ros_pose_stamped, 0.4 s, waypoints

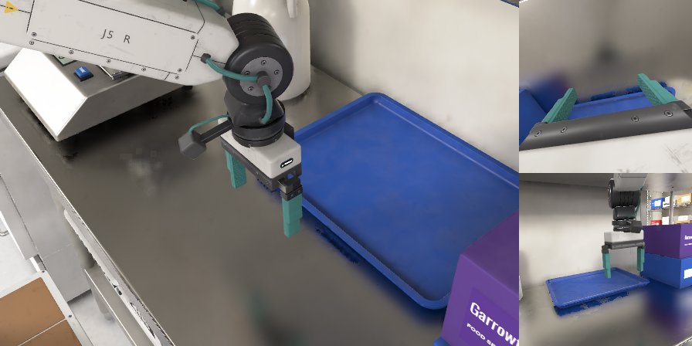R 54 -527 1037, 0 0 -100, 100 0 0, 110. Camera -429 -210 1607, 62 -41 -67, -59 -80 -7
pose: {position: {x: 0.0538, y: -0.5267, z: 1.0371}, orientation: {x: 0.708, y: 0.706, z: 0.000, w: 0.002}}
gripper: {position: 0.1100}

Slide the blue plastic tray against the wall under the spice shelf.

finished: true
